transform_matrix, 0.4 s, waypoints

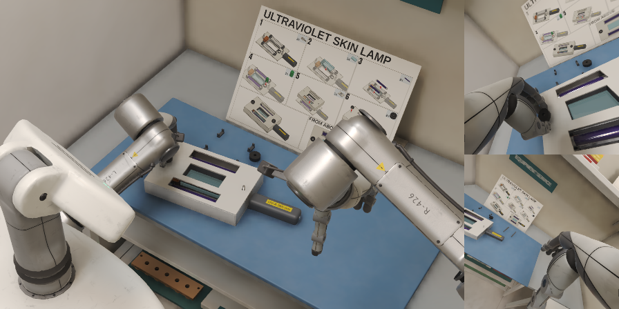R 487 -169 368, 0 0 -100, 100 0 0, 104, tips 9 -10 133, 25 112 135, 7 113 135, -11 113 131. L 661 348 75, 0 -2 -100, -91 -41 1, 25, tips 15 -30 134, 25 -71 136, 7 -71 136, -11 -43 70. Base. Camera -280 -514 1315, 58 42 -70, 60 -80 2
right matrix: 0.000 1.000 -0.002 0.487 1.000 0.000 -0.002 -0.169 -0.002 -0.002 -1.000 0.368; gripper: 0.104; thumb: 0.009 -0.010 0.133; index: 0.025 0.112 0.135; middle: 0.007 0.113 0.135; ring: -0.011 0.113 0.131
left matrix: 0.406 -0.914 -0.001 0.661 -0.914 -0.406 -0.018 0.348 0.016 0.008 -1.000 0.075; gripper: 0.025; thumb: 0.015 -0.030 0.134; index: 0.025 -0.071 0.136; middle: 0.007 -0.071 0.136; ring: -0.011 -0.043 0.070
base: 0.000 0.000 0.000

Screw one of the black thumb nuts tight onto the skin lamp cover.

right matrix: 0.000 1.000 -0.001 0.488 1.000 0.000 -0.001 -0.170 -0.001 -0.001 -1.000 0.367
left matrix: 0.650 -0.760 0.004 0.663 -0.760 -0.650 -0.003 0.346 0.004 -0.001 -1.000 0.076; gripper: 0.005; thumb: 0.016 -0.040 0.132; index: 0.025 -0.064 0.134; middle: 0.007 -0.064 0.134
base: 0.000 0.000 0.001
